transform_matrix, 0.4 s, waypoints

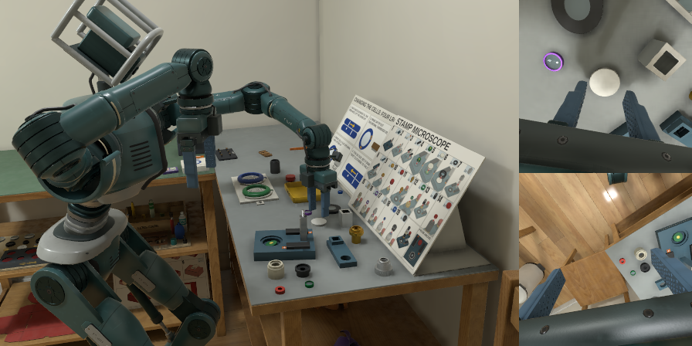R 343 -241 288, 0 -1 -100, 0 100 -1, 110. L 539 138 45, 0 -1 -100, 67 -74 1, 47. Base. Camera 659 -1148 616, -20 92 -33, 98 19 -5
right matrix: -1.000 0.001 -0.003 0.343 0.001 1.000 -0.006 -0.241 0.003 -0.006 -1.000 0.288; gripper: 0.110
left matrix: 0.744 0.668 0.004 0.539 0.668 -0.744 -0.007 0.138 -0.002 0.008 -1.000 0.045; gripper: 0.047
base: 0.000 0.000 0.000

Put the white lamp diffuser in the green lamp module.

left matrix: 0.743 0.669 0.004 0.539 0.669 -0.743 -0.007 0.138 -0.002 0.007 -1.000 0.017; gripper: 0.056
